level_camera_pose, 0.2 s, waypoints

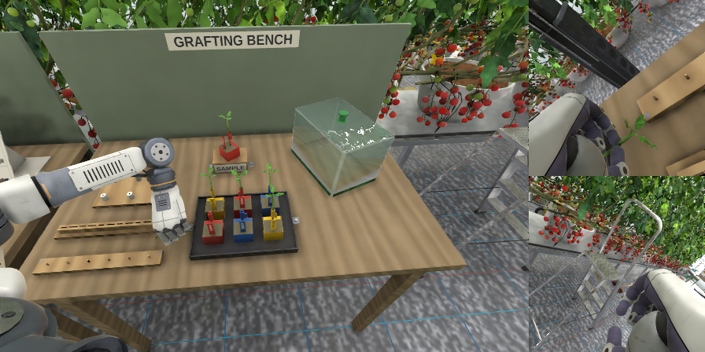R 516 323 270, 29 92 27, 67 -40 63, 5, tips 17 32 106, 18 62 108, 7 43 74, -10 40 66, -22 39 60. L -235 570 351, 11 99 2, -17 0 99, 0, tips 18 -37 106, 19 -53 108, 7 -43 69, -10 -41 61, -21 -40 55. Base. Head 19 45. Camera 610, 0 71 71, 100 0 0
R629581318529592527567460563005t500500500i500500500m500500500r500500500l500500500 L441642338511599502483500599000t500500500i500500500m500500500r500500500l500500500 B500500500 E500500

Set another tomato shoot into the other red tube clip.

R629581318529592527567460563006i501500500 L447634337510599503466500594000t500498499i500501499l501501501
